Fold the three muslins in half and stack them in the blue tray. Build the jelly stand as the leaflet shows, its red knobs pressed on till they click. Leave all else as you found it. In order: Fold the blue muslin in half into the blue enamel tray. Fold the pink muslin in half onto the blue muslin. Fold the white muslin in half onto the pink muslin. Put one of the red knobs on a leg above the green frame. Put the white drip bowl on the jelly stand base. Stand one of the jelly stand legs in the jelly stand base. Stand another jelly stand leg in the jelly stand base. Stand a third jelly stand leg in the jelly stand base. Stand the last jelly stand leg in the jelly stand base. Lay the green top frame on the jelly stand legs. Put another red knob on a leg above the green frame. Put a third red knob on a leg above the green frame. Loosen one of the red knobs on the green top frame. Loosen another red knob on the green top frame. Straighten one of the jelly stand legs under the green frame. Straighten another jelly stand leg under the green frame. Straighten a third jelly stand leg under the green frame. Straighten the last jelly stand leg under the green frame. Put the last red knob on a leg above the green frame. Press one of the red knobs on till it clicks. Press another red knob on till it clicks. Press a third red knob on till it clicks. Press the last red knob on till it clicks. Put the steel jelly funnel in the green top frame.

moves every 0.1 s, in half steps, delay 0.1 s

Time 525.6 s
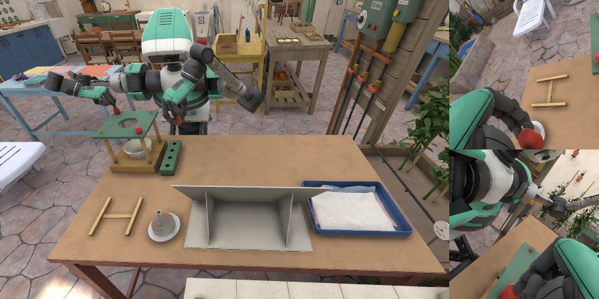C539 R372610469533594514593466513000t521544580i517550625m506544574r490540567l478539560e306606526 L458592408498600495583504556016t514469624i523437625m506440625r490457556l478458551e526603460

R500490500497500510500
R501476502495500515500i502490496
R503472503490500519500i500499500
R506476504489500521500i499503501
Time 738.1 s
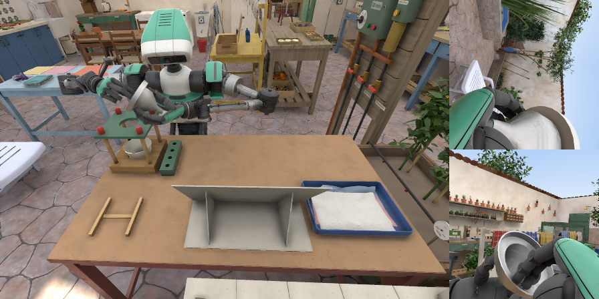C539 R420579425583554485529435430014t516533624i524561625m507561625r491540561l478540555e311596500 L432577414423436500533461586072t515498625i521411626m504411625r487417622l472414609e547614478

Rr500500502l501499504
Rr500500502l500500502
Lt499483500
Rr500500502l500500501
hold
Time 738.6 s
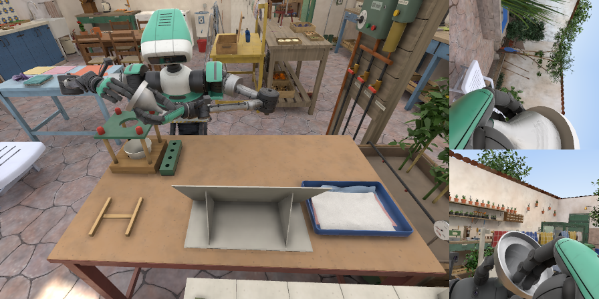C539 R420579425583554485529435430014t515532624i524561625m507561626r491540564l479539559e311596500 L432577414423436500533461586072t515498625i521411626m504411625r487417622l472414609e547614478

hold
Ri500499500r499501501
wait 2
R504500500
R506502500
hold
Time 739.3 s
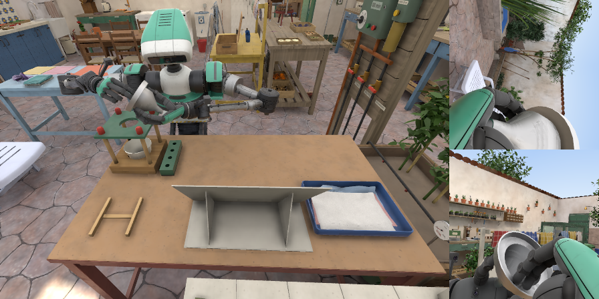C539 R421579425583553485529435430013t515532624i524560625m507560626r490540566l479539560e312596499 L432577414423436500533461586072t514498625i521411626m504411625r487417622l472414609e547614478

hold
Rm499501500
hold
Ri500501500
hold
Lm500507499r501502499
Rt500505500i500496500m501495500
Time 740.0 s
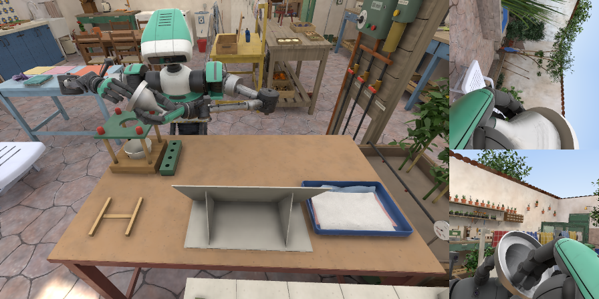C539 R421579425583553485529435430013t515532624i524561625m506561625r490540566l479539560e312596499 L432578414423436500533461586072t514498625i521411626m504411625r488417621l472414609e547614478

R499500503
Rt500505500i500495500m500495500
Rt500504500i500495500m500494500
Rt500504500i500495500m500495500
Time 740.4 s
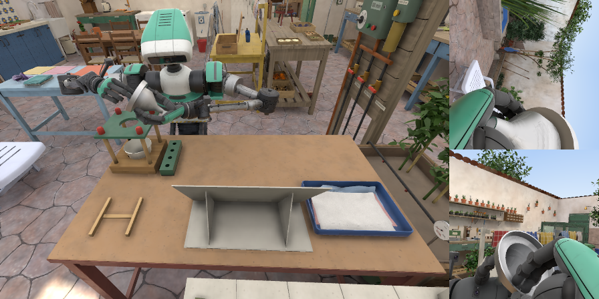C539 R421579425583553485529435430004t515537624i524556625m506555626r490540566l479539560e311596499 L432578414423436500533461586072t514498625i521411626m504411625r488417621l472414609e547614478

Rt499500500i500495500m500496500
Rt501513495i498495497m499495496r500500499l500500499
Rt503526488i497490494m499490493r500500497l501500497
Rt505535481i496486492m498486490
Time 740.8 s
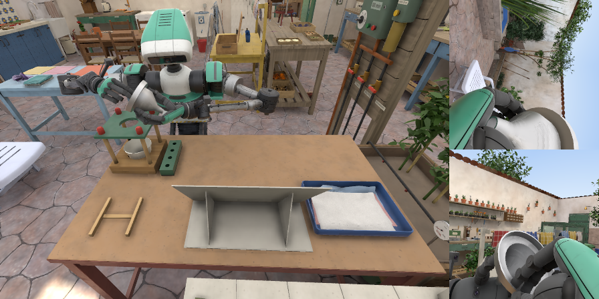C539 R421579425583553485529435430000t515539624i524553625m506552625r490540565l479539559e311596499 L432578414423436500533461586072t514498625i521411626m504411625r488417621l472414609e547614478

Rt504532483i496485493r500500497l501501497
Rm497485492r500500497l501500497
Rl500500498
Ri500485493r500500497l500500498
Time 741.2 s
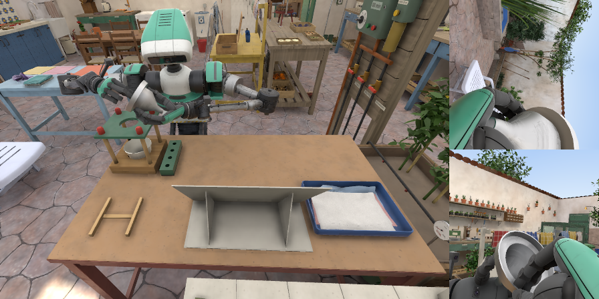C539 R421579425583553485529435430000t516541624i520553624m508552624r490540561l479539555e311596499 L432578414423436500533461586072t514498625i521411626m504411625r488417621l472414609e547614478

hold
Rm497485491r500501497l500501498
Ri495487494l500501498
hold
Rr500501498l500501499
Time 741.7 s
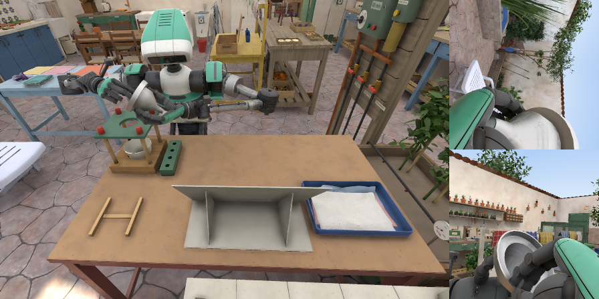C539 R421579425583553485529435429000t517540624i526553625m507552624r490541558l478541552e311596499 L432578414423436500533461586072t514498625i521412626m504411624r488417621l472414609e547614478

hold
L500500500t501487501i500506500m500505500r500501500
Rm498486492r500502499l500501499 Lt500496500i500502500m500502500
Lt500501500i500499500m500499500r500499500l500499500
Lt500501500i500498500r500498500l500498500
Lt500501500i500498500m500498500r500498500l500497500
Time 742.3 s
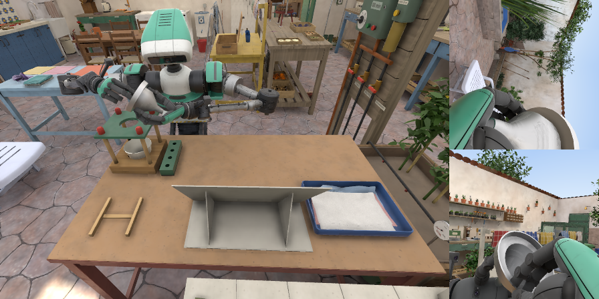C539 R421579425583553485529435430000t515540624i526553625m504552625r490543556l478542551e311596499 L432578414423436500533461586075t514500625i521411625m504410625r488416621l472414609e547614478

Lt500502500i500498500m500498500r500497500
Lt500506500i500493500m500493500r500493500l500494499
Ri494486493 Lt501508499i500492500m500491500r500488500l500491497
Lt501507499m500493501r500489500l500490496
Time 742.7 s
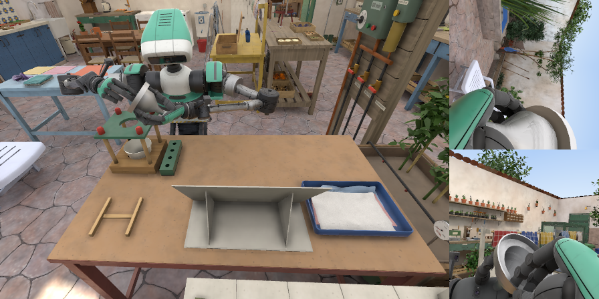C539 R421579425583554485529435430000t515541624i525553625m504552625r490543556l478542551e311596499 L432578414423436500533461586085t514505625i521405626m504405625r488410621l472408608e547614478

Lr500492500l500494497
Ri499483492 Lt501500500
Lt500497501m500501500
Lt500496501
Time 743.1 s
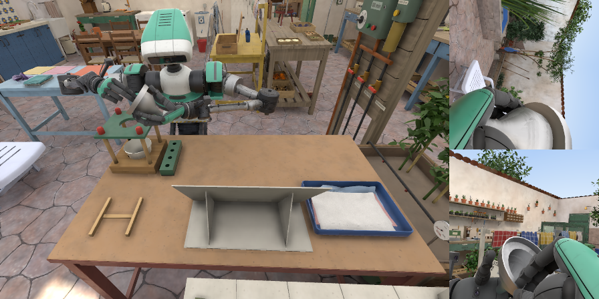C539 R421579425583553485529435430000t515541623i516554624m504551624r490543556l478542551e311596499 L432578414423436500533461586094t515509624i521401625m504400625r488400621l472400605e547614478

Rt503530484i503482492 Ll500501501
Lm501501500
Ll500501500
Rt502530484i498483492
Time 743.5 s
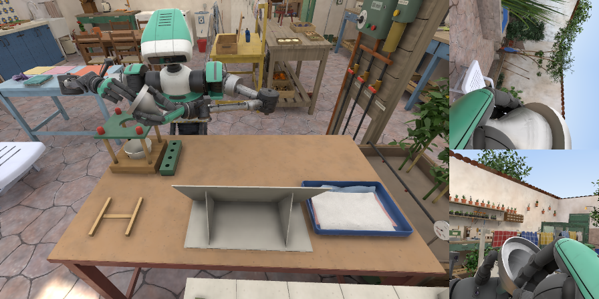C539 R421579425583554485529435430000t515541623i522554625m504551624r490543556l478542551e311596499 L432578414423436500533461586090t515506625i521401625m504401625r488400621l472401605e547614478

Ll500499500
Ri494485493 Lm499500500l501501501
Ri492489495m501485491
Lt501499500l500499500
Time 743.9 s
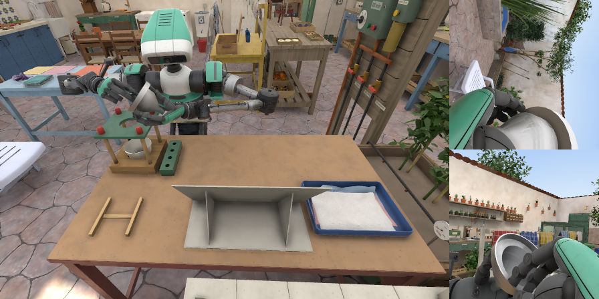C539 R421579425583554485529435430000t514540623i526552624m504552625r490543556l478542551e311596499 L432578414423436500533461586090t515506625i521401625m504401625r488400621l472401605e547614478

Ri495486493
Lt500499499
hold
Lt500505499i500495499m500495500r500495500l499495498
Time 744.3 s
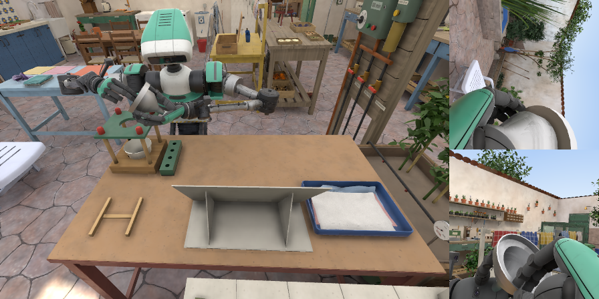C539 R421579425583553485529435430000t514541623i522553624m506552625r490543556l478542551e311596499 L432578414423436500533461586090t515506624i521401625m504401625r488400621l472402605e547614478

L503502501t500506499i500494499
L507504502i501494499l500497498
L509506501t500502500i500499500
L509506501
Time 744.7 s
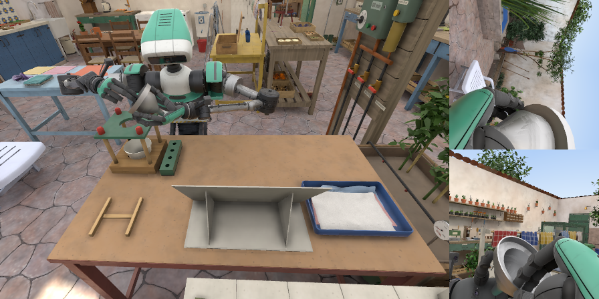C539 R421579425583554485529435430000t514541623i522553625m506552625r490543556l478542551e311596499 L433578414423436500533461586096t515511623i521394624m503396625r488395621l472397603e548615479

L507508502t500499501i500502501l500500501
L507508502l500501501
L507506502l500500501
hold
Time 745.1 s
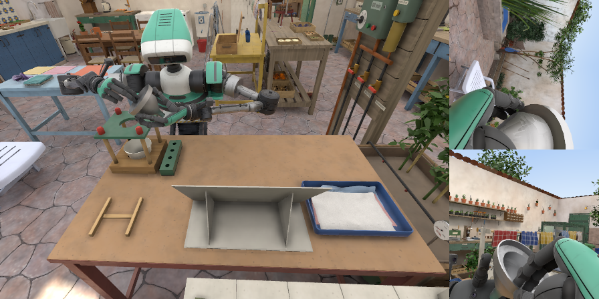C539 R421579425583554485529435430000t514541623i522554625m506552625r490543556l478542551e312596499 L434580414423436500533461586096t515511623i521396625m503396625r488395621l472397603e548617480

L503500501
hold
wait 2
Rt505538477i497478489m499480487
Rt506540474i496477488m499479486
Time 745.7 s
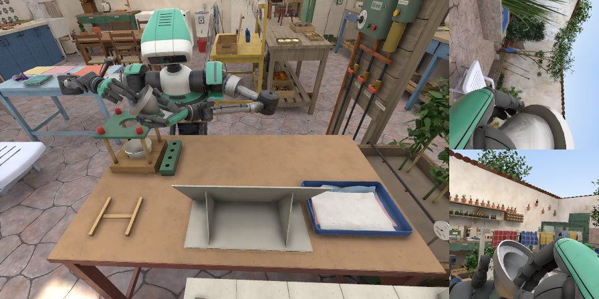C539 R421579425583554485529435430000t514541623i522554625m506552625r490543556l478542551e312596499 L435580414423436500533461586096t515510624i521396625m503396625r488395621l472399604e548618481

Rt506541474 Ll500498499
hold
hold
hold
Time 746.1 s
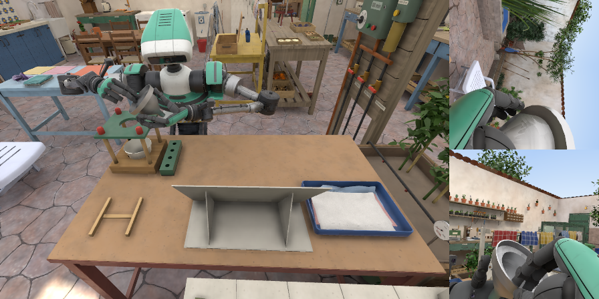C539 R421579425583554485529435430000t515542623i524554625m506552625r490543556l478542551e312596499 L435580414423436500533461586096t515510624i521396625m503396625r488395621l472397603e548618481

hold
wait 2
L503502501
L504504500
L509506501
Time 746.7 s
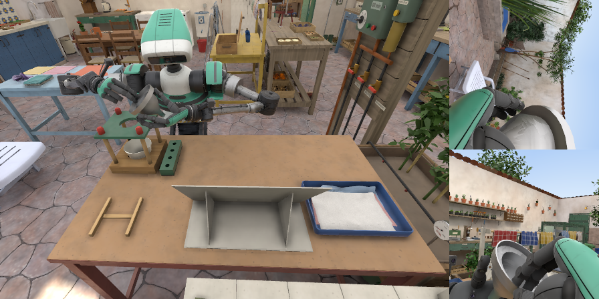C539 R421579425583554485529435430000t515542623i524554625m506552625r490543556l478542551e312596499 L435581414423436500533461586096t515510624i521396625m503396625r488395621l472397603e548619481

L511506500
L511508500
L509506501
hold
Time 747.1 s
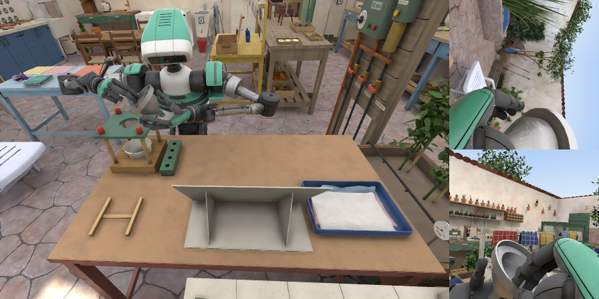C539 R421579425583554485529435430000t515542623i524554625m506552625r490543556l478542551e312596499 L437582414423436500533461586096t515510624i521396625m503396625r488395621l472397603e549622483

L501502502
Rt505540475m498478485
hold
hold
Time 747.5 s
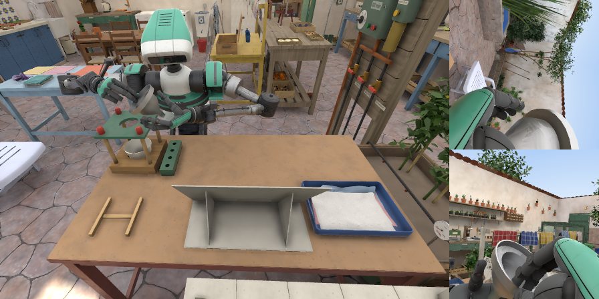C539 R421579425583554485529435430000t515542623i524554625m506552625r490543556l478542551e312596499 L437583414423436500533461586096t515510624i521396625m503396625r488395621l472397603e549622483

R497496499 L507506502
R496492500 L516516502500502500500
R493488498 L529528502
R490486497 L537532501
